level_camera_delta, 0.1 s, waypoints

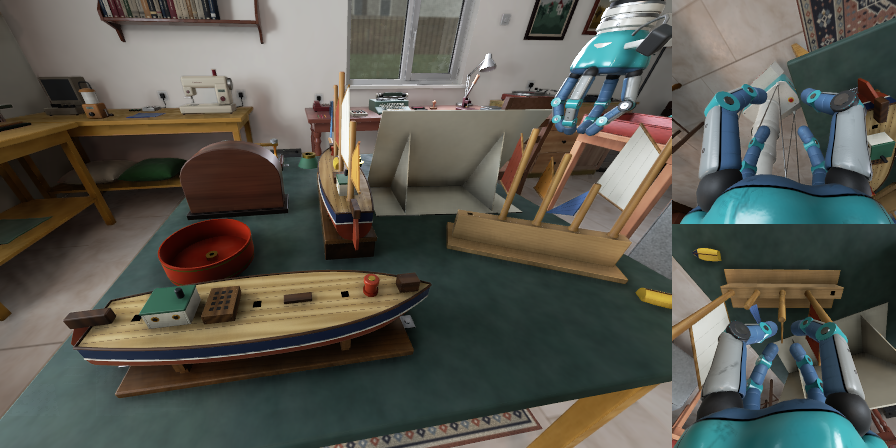R 408 83 443, -3 100 -5, -42 4 90, 25, tips 0 -19 123, 20 0 123, 0 19 123, -19 0 123. L -352 193 41, 0 100 0, -54 0 84, 53, tips 0 33 123, 33 0 123, 0 -34 123, -33 0 123. Base. Head -28 32. Camera 338, 0 53 85, 100 0 0

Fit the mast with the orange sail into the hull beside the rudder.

R500508500500500500499t500500500i500500499m500501499r499500499 L500500500500500500499t500499499i500500500m500500500r500500500 B500500501 E503501
